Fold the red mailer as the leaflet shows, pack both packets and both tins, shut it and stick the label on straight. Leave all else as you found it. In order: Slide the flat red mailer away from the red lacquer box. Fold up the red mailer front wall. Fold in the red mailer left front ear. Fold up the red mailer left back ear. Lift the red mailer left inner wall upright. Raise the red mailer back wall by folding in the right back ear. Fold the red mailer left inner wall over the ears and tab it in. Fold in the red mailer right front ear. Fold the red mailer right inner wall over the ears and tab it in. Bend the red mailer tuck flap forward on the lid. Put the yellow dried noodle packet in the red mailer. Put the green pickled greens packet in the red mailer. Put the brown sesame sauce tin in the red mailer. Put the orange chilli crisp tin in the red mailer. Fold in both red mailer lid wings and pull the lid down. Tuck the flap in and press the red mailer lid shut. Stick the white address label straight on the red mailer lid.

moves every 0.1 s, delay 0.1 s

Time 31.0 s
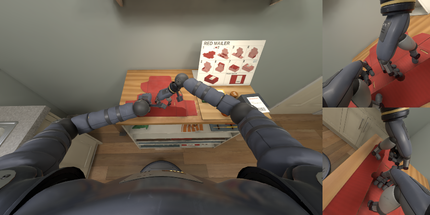C557 R504653353509600501400509498042t515519625i521576626m504576626r488576622l473578609e581598304 L480648350500598517501517402032t515485608i516421609m506456574r490460566l478461560e403605291 E500557

L494506504
Rm500498500 L494506505t498497501
Ri501514501 L494505505
L494505505
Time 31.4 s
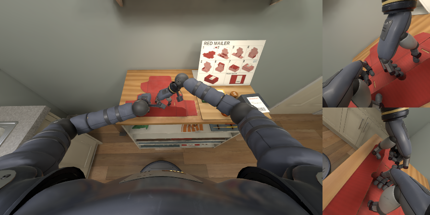C557 R504653353509600501400509499041t515519625i521576626m504574626r488576622l473578609e581598304 L479648350500598517501517402031t515485608i516421609m506456574r490460566l478461560e402605290 E500557

Rm500501500 L494506504
L494506504t499497500
Ri500513500 L494506504
hold
